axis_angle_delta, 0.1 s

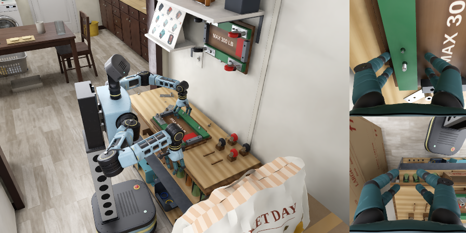R 232 -451 162, 1 0 -100, -16 99 0, 33, tips 19 -25 131, 19 25 131, -19 25 131, -19 -25 131. L 518 129 46, 1 -2 -100, -100 -5 -1, 67, tips 19 41 131, 19 -42 131, -19 -41 131, -19 47 131. Base. Camera -127 -1345 1129, 31 77 -57, 93 -37 1

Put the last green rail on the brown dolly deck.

right position: 0.0 0.0 0.0; rotation: -0.96 -0.28 0.03 0.1; thumb: 0.0 -0.1 0.0; index: 0.0 0.0 0.0; middle: 0.0 0.0 0.0; ring: 0.0 0.0 0.0
left position: -0.1 0.2 2.1; rotation: 0.04 0.04 1.00 1.3; gripper: 5.0; thumb: 0.0 -1.0 0.0; index: 0.0 1.0 0.0; middle: 0.0 0.9 0.0; ring: 0.0 -1.0 0.0
base: 0.0 0.0 0.0
